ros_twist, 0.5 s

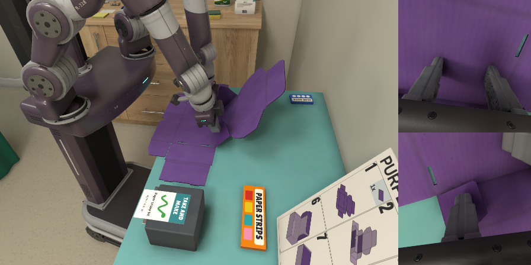R 430 0 54, 16 31 -94, -23 93 27, 0. L 352 110 15, 0 0 -100, -19 98 0, 60. Base. Camera 648 -602 599, -31 68 -66, 92 38 -4

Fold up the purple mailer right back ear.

right_twist: {linear: {x: 0.016, y: 0.025, z: -0.025}, angular: {x: -0.06, y: -0.01, z: -0.01}}
right_gripper: {position: 0.000}
left_twist: {linear: {x: 0.000, y: 0.000, z: 0.000}, angular: {x: 0.00, y: 0.00, z: 0.00}}
left_gripper: {position: 0.060}
cmd_vel: {linear: {x: 0.000, y: 0.000}, angular: {z: 0.000}}
